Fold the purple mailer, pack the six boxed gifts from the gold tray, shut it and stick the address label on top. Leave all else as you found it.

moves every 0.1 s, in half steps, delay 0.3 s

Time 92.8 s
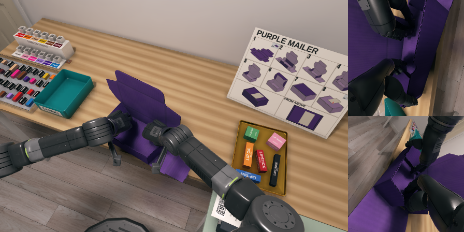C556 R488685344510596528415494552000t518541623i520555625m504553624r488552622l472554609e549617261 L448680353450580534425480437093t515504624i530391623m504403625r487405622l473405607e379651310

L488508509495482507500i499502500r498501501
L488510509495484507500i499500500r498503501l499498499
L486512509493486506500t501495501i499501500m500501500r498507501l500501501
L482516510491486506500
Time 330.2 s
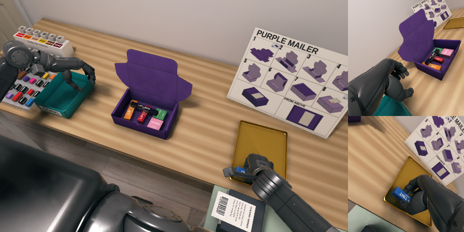C556 R567683311500600500530500595017t516532624i521564625m504564625r487561622l473561610e573589226 L422654386526596490425514436036t515479624i521428625m504428625r488427622l472425609e345645323

R498448500
hold
hold
hold
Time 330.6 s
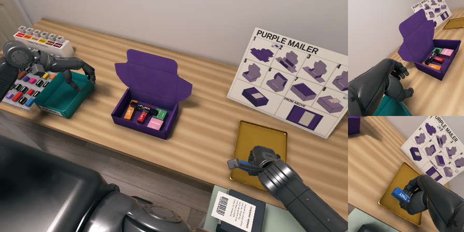C556 R567669312501600500531500595017t516531624i521564625m504563625r488561622l473561610e572581223 L422654386526596490425514436036t515479624i521428625m504428625r488427622l472425609e345645323

hold
hold
hold
R500500500
hold
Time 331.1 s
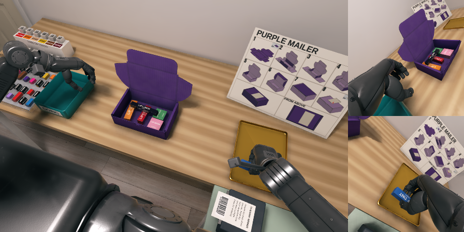C556 R567669312500600500530500595017t516531624i521564625m504563625r488561622l473561610e571579222 L422654386526596490425514436036t515479624i521428625m504428625r488427622l472425609e345645323

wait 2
R463492528
R428486558
R415484571t499515495m500497499
R415484571500502500500
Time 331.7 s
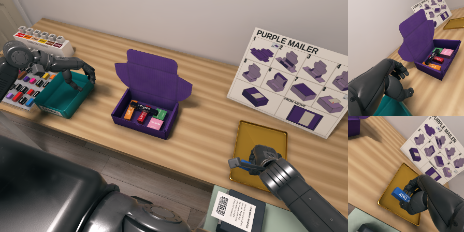C556 R567669312501600499531500595017t516531624i521564625m504563625r488561622l473561610e571579222 L422654386526596490425514436036t515479624i521428625m504428625r488427622l472425609e345645323

R414486569e505594571
R414486569e497590584
R416484569e489586594
R414484569e481582602
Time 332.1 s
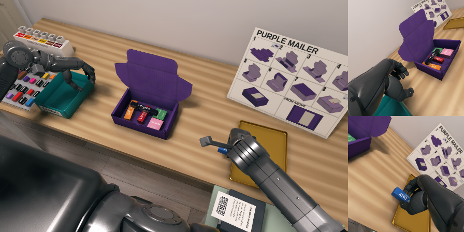C556 R548666326500600500531500595017t516531624i521564625m504563625r488561622l473561610e574596231 L422654386526596490425514436036t515479624i521428625m504428625r488427622l472425609e345645323

R414486567e471574606
R414486567e461562608
R413488563500502500500e455552608
R410490556
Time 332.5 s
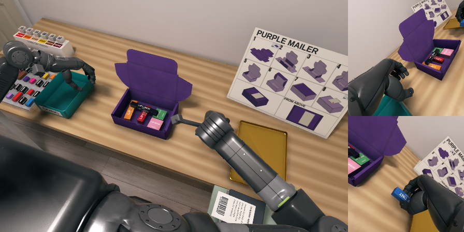C556 R530663341500600500531500595017t516532624i521564625m504563625r488561622l473561610e571615251 L422654386526596490425514436036t515479624i521428625m504428625r488427622l472425609e345645324

R404492549
R403494543
R400496537502500500500
R399496536502502500500e427518583
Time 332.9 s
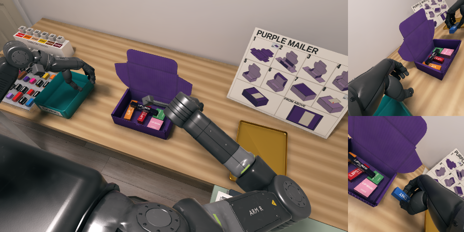C556 R511661353500600499532501595017t516532624i521564625m504563625r488561622l473561610e561627274 L422654386526596490425514436036t515479624i521428625m504428625r488427622l472425609e345645324

R399498536e423512580
R403500535e421510570
R424516526t498514495r500496498e436512544
R448534517
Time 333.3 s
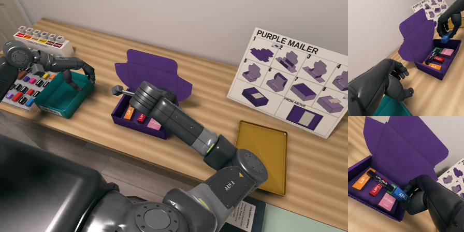C556 R488660362500600500533500594017t516532624i521564625m504563625r488561622l473561610e546633293 L422654386526596490425514436036t515479624i521428625m504428625r488427622l472425609e345645324

R475560507
R494574499i500491498r500498499
R502564498
R504540497t499511497i500494498m500498499
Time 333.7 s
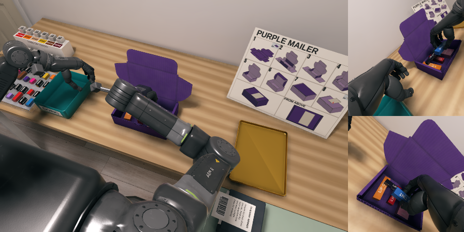C556 R473665367500600500533500594017t515531624i521564625m504563625r487561621l473561610e532636303 L422654386526596490425514436036t515479624i521428625m504428625r488427622l472425609e345645324

R502518498t500504499i500498499m500499500r500499500
Rt500499500i500501500m500501500r500499500l500501500
Rt500499500i500502500m500502500r500501500l500502500
Rt500499500i500502500m500503500r500502500l500503500
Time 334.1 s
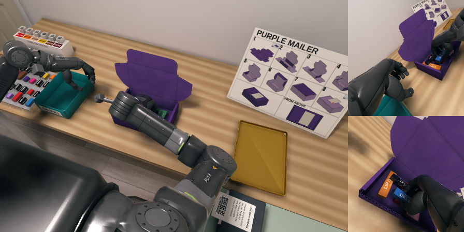C556 R473677367500600500533500594017t515531624i521564625m504563625r487561621l473561610e530641299 L422654386526596490425514436036t515479624i521428625m504428625r488427622l472425609e345645324

Rt500499500i500502500
hold
Ri499500500m500503501
hold
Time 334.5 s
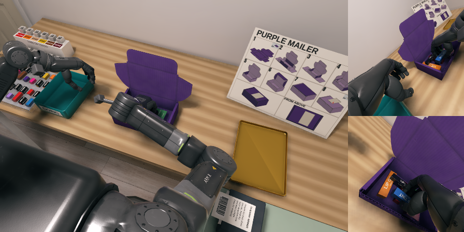C556 R473677367500600501533499594021t515529624i521566625m504564624r487563621l473564610e530641299 L422654386526596490425514436036t515479624i521428625m504428625r488427622l472425609e345645324

Ri500499500
Rm500504502
R502500500 L502496500
R502490500e478516482 L502486500e484474503
R502474500m500504501e453526461 L502470500e469442507
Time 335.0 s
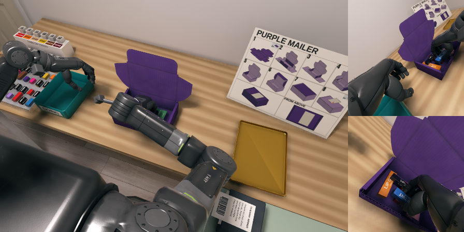C556 R473677367501600501533499594022t515528624i521566625m504564624r487563622l473564610e530641299 L422654386526596490425514436036t515479624i521428625m504428625r488427622l472425609e345645324

R502458500m500500499e439520454 L502456500502500500500e465422507
R502456498i500501500r500503500l500502500e435510454 L502456498e471424506
R501466496t500499500r500504500l500506500e434510459 L501466496e475434505
R504482497e435518463 L502482498e478452505
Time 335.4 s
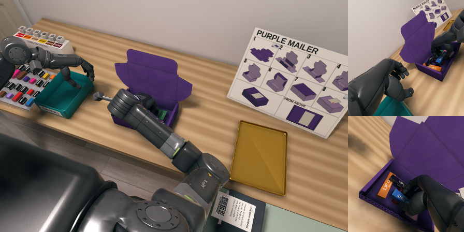C556 R473673367500600500533500594024t515528624i521566625m504568626r487563622l473564610e525644295 L422649386526596490424514436036t515479624i521428625m504428625r488427622l472425609e342639325

Rl500503500e454518477 Le487476505
Rt500499500
hold
hold
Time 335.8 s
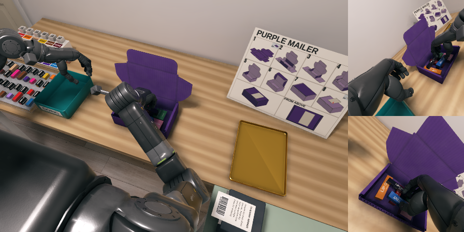C556 R473668367500600500533500594025t515527624i521567625m504567625r487567622l473570610e512647286 L422644386526596491424514436036t515479624i521428625m504428625r488427622l472425609e336625326

hold
Re487504497
Re476508491
hold
hold
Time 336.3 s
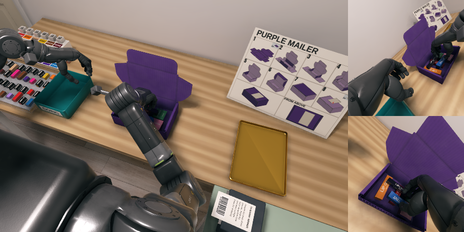C556 R473668367500600500533500594025t515527624i521567625m504567625r487567622l473570610e510648285 L422644386526596491425515436036t515479624i521428625m504428625r488427622l472425609e336624326

hold
R506466499 L508500500496486493500t500502500i500498500m500498500r500498500l500498500
R512436498500502502500t500497500i500503500m500503500r501503500l500503500 L515502503493472487500t500503500i500497500m500497500r500497500l500497500
R523442495508510509500 L517502503492468483500t500503500m500497500l500497500
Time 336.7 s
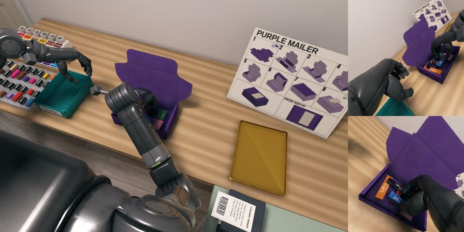C556 R473668367500600500533500594025t515527624i521567625m504567625r487567622l473570610e507649283 L422644386526596491425515436036t515479624i521428625m504428625r488427622l472425609e336624326

R535468493515518515500t500497500i500503500m500503500r500503500l500503500e523504483 L517502503492468483500t500503500i500498500m500498500r500498500l500498500
R543484493518522519500t500497500i500503500m500503500r500503500l500503500e543504473 L517504503492468483500t500503500i500498500m500497500r500497500l500497500
R548488494519522521500t500497500i500503500m500503500r500503500l500503500e551502469 L519504502492468483500i500498500
R548490494519522521500t500495500i500504500m500504500r500504500l500504500e547500463 L519504502492468483500t500503500i500497500m500497500r500497500l500497500
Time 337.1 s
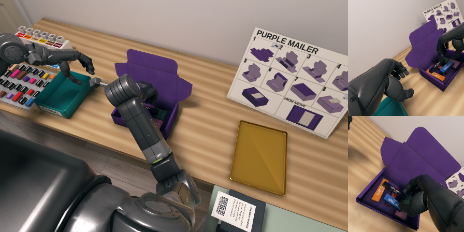C556 R475658367498600502536499593029t515525624i521569625m504569625r488569622l473572610e507648285 L425644387536593492437518424041t515481624i521425625m504425625r488425622l472423609e337628323

R547490492519522521500t501497500e534504458 L517504503492468483500
R547490492519522521500t501495500i500505500m500504500r500505500l500504500 L517504503492468483500t500503500i500497500m500497500r500497500l500497500
R547490492519522521500t500497500i500503500r500503500 L517504503492468483500
R548490494519522521500t500495500i500505500m500505500r500505500l500505500 L519504502492468483500t500504500i500496500m500497500r500496500l500497500
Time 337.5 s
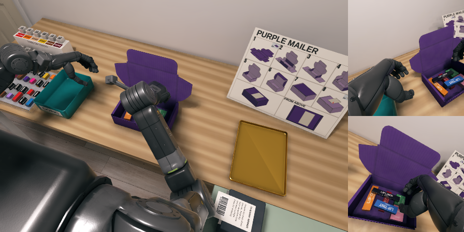C556 R484656366485597517551493586036t514521624i521572625m504573625r488573622l473575610e517649278 L429645388549587497459519411047t515484624i521423625m504422625r488422622l472420609e341635317

R548492494519522521500t500497500i500502500m500502500r500502500l500503500 L519504502492468483500t500502500i500498500r500498500
R547492492520522518500t500495500i500505500m500505500r500505500l500505500 L519504502492468483500t501504500i500496500m500497500r500497500l500497500
R547492492520522518500t500498500i500502500m501502500r500502500l500502499 L519504502492468483500t501502500i500498500
R546492494519522521500t500494500i500506500m501506500r500506500l500505500 L519506502492468483500t500504500i500496500m500496500r500496500l500497500
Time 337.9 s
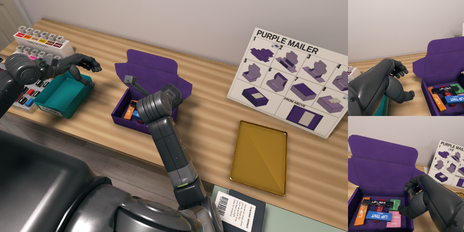C556 R494653366474590534566491575045t515517624i521577625m504577625r488578622l473580610e520651268 L432646389560580505484518403053t514487624i521419625m504419625r487419622l472416609e350644310

R546492494519522521500t500498500i500502500m500502500r500502500l500502500e498506462 L519506502493468485500t500502500i500498500m500498500r500498500
R546492494518522519500t500494500i500506500m500506500r500506500l500505500 L519506502493468485500t500504500i500497500m500496500r500496500l500497500
R544492495518522519500t500498500i500501500m500502500r500501500l500501500 L519504504492470483500t500502500m500498500r500498500e557518472
R539494500519522521500t500494500i500506500m500506500r500506500l500504499 L517504505492468483500t500504500i500497500m500496500r500496500l500498500e545510480
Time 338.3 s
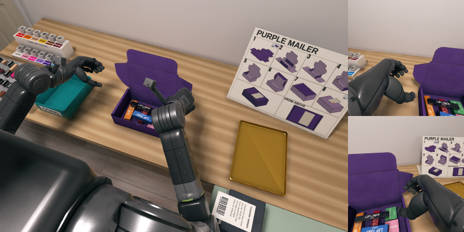C556 R503652365468582549577492564053t515513624i521581625m504581625r488581622l472583609e520653259 L436647390567573514507513401059t515490624i521416625m504416625r487416622l472413609e363652303

R535496511518520519500r500504500l500503499 L519504510493470485500l500499500e536506495
R529496539513512512500 L534504536496480489500t500502500e522498538
R520496565t500502500i500498500m500498500r500498500l500499500 L551502559497492495500t500498500i500502500m500503500r500502500l500502500e510488578
R505498571500502500500 L553502556t500494500i499504500m500502500r500503500e515486572
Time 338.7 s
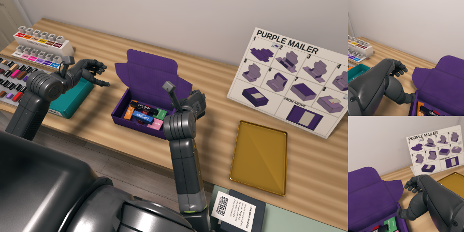C556 R513649365466567566588498548063t515508624i521586625m504586625r487586622l472588609e518654252 L440648391571565529534504406066t515494624i521413625m504412625r487412622l472410609e376656297

R488500560t500505500r500498500l500496501e502492557 L549500537500498500500t500497500i500503500r500501500e519488553
R477498544t500506500i500495500m500495500r500495500l500495500e511490545 L544498517t500495500i500505500m500505500r500504500l500505500e516490539
R474496530500504500500t500506500i500493500m500492500r500493500l500494500e512490536 L540496504500496500500t500495500i500506500m500508500r500507500l500506500e513490532
R476496513500512500500t500505500i500490500m500490500r500489500e501492526 L529496494500490500500m500511500r500511500l500506500e514494519
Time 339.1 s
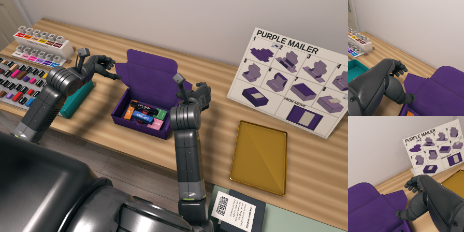C556 R517649377466561571590500543066t515507624i521587625m504587625r487588622l472589609e516654260 L449649401571562533543500410065t515493624i521413625m504413625r487412622l472411609e380654308

R480498500500518500500t500507500i500494500m500494500r500494500l500494500e493498516 L516498488500482500500t500494500i500507500m500506500r500512500l500507500e514498507
R482498494500524500500t500511500i500491500m500492500r500491500l500490500e489500515 L509498484500476500500t500490500i500511500m500508500r500512500l500506500e518500500
R481498490500528500500t500511500i500493500m500493500r500493500l500488500e483500518 L506498480500472500500t500489500i500512500m500507500r500506499l500501500e522502499
R481498488500530500500t500510500i500489500m500489500r500488500l501500500e480500521 L506498478500470500500t500502500i500512500m500512500r500506499e527500501
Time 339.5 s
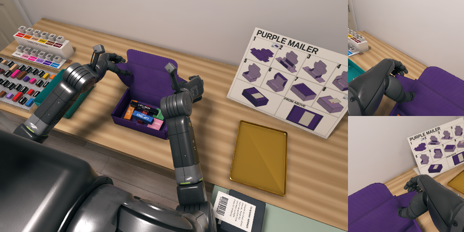C556 R512649384469562572592500539052t515513624i521580625m504580625r487581622l472583609e517652268 L458649403570562536547500412053t515488624i521420625m504420625r487419622l472417609e383653315

R480500490500532500500t500503500i500496500m500499500r500495500l501498500e479498527 L508498480500468500500t501496499i500501499m500501499r500502500l501503501e531498504
R480500492500534500500t502516496i500491498m500496499r500495500e480494531 L508500482500466500500t502483496i500504498m500501498l501504501e534496507
R484500493500532502500t503530489i499483494m500492497r500495498l501497500e482494532 L509500484500468500500t503464489i499514495m501507497r500504499e533496509
R489498496500518502500t504531488i499482494m500489497r500494498l501496500e488496521 L506500489500480498500t503466488i499516495r500505499e522496508
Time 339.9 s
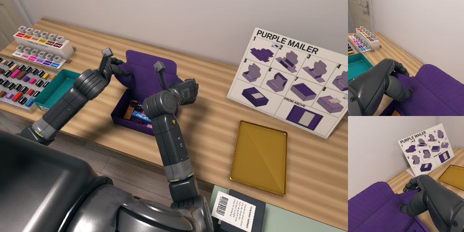C556 R510649382485562577598500519032t515524624i521570626m504570625r487570622l471578609e514652272 L459649401561562550563500423033t515479624i521432625m504430625r487430621l472417608e387653315

R496500499t502518493i499489497e499498506 L504500497500494498500t503477491i499513496m500509498r500505499
R506498499500492500500t501505499i500496500m500497500r500497499l500497500e530494496 L495498505500508498500t502490497i500510498m500507499e473494516
R516500499502482502500t500502500i500497500m500499501e560488485 L488498509500518498500t502495499i500507499m500504500r500503499e443488528
R522500499502478502500t500501499i500499499m500500499r500499500l500501500e564488476 L484500513502522498500t501498499i500502499m500501500r500501500l500499500e436488526
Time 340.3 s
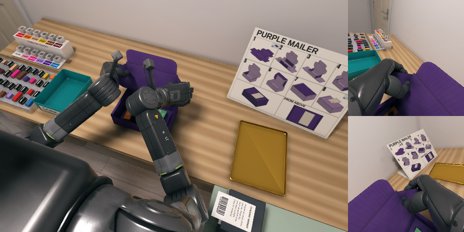C556 R508649381501562579600500499001t516544619i520556622m504562623r487567621l472579609e511651277 L459648398549562562578501437001t515455618i520442622m504436623r487431621l472419609e393652317

R524500499502478502500t500504498i500499499m500499499r500499500l500499500e555490472 L481500516502524498500t500496498i500500499l500501500
R526500499502478500500t500505498i500500499m500500499r500501500l500501500 L479500517502522500500t500496498i500499499m500499499r500499500l500500499
R524500497502478500500t500505498i500501500m500501500r500501500l500501500 L479500515502520500500t499496498i500498500m500498500r500499500l500499500
R516500497502486500500t500503498i500502500m500502500r500502500l500503500 L484500510502514500500t500497498i500498500m500497500r500498500l500497500
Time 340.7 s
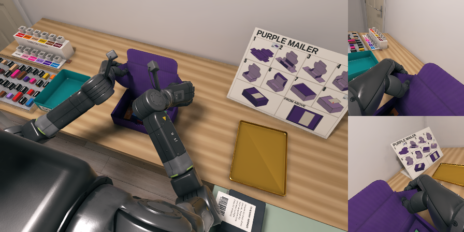C556 R509648381492560579599500510003t516540621i520555623m504561624r487566621l472577609e521649275 L458648400557560556571500429000t515457619i521444623m504439624r487433621l473420609e384650321

R511500492502494500500t500504498m500502500 L484500501t500496497
R520508459507494503500t500495500i500509501m500508501r500506500l500505500 L457508482503506495500t500504499i500492500m500493500r500493500l500494500
R535516425511490504500t500494501i500508501m500504501r500502500l500501500 L426516467506512489500t500505501i500494501m500497500r500498500l500498500
R549518424515490503500t499485503i500512502m500508501r500506500l501504500e556480388 L413516475509510486500t500515504i500489502m500493501r500494500l501498500e383478451
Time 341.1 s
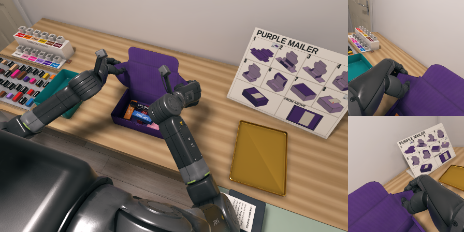C556 R513649381480559578597500524005t516540621i520557623m504562623r487568621l472579609e529647270 L455649402565559548560500420005t515458619i521441622m504437623r487431622l472419609e374648323

R559514449515494503500t499489503i500505501m500502501r500501500l500499500e551472414 L420512500510506488500t500512504i500495502m500497501r500500499l500501500
R561512487511498504500t499490503i500505501m500504501r500501500l500500501 L445514532506502491500t500512504i500495502r500499500
R556512523507500505500t500494502l500497500 L472514553503500493500t500508503m500499501r500501500l500502500
R548512562t500496501i500503501l500497500 L504510577t500506502m500499501l500503500
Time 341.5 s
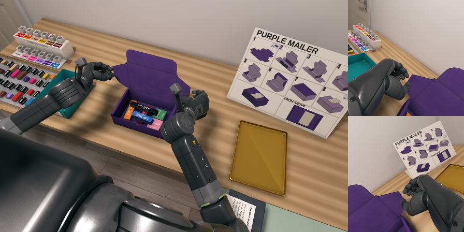C556 R520651369475553581595500530019t516534621i520566624m504568624r487572622l472582609e538645253 L443651397571553546555500416016t515464620i521434623m504431624r487427622l473415609e357646315

R538508582l500496500e502496567 L527506588i500499500r500501500l500504500
R521502559t500498500l500496500 L525504558500500500500t500502500l500504500
R509498523l500496500 L510500520l500504500
R500498498l500497500 Ll500504500
